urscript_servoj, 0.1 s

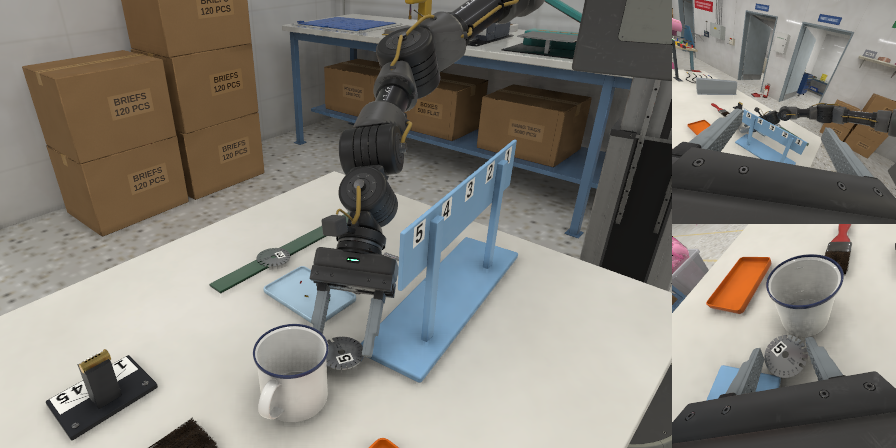R joints 66 25 -86 47 -20 -7 -99, 808 -245 36, 71 27 -65, 34 -94 -1, 59. L joints 45 48 -14 132 -50 4 -85, 480 145 435, 38 -92 -7, -92 -38 7, 110. Torso joints 761. Camera 1214 56 496, -70 -53 -49, -59 81 -2
servoj([1.1485, 0.4301, -1.5008, 0.8212, -0.3498, -0.1165, -1.7193]) # right
rq_move(118) # right
servoj([0.7849, 0.8436, -0.2507, 2.3085, -0.8808, 0.0734, -1.4817]) # left
rq_move(0) # left
set_torso([0.761])

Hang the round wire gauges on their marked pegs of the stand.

servoj([1.1494, 0.5188, -1.4457, 0.9367, -0.4198, -0.1334, -1.6259]) # right
rq_move(124) # right
servoj([0.7857, 0.8434, -0.2510, 2.3107, -0.8812, 0.0714, -1.4798]) # left
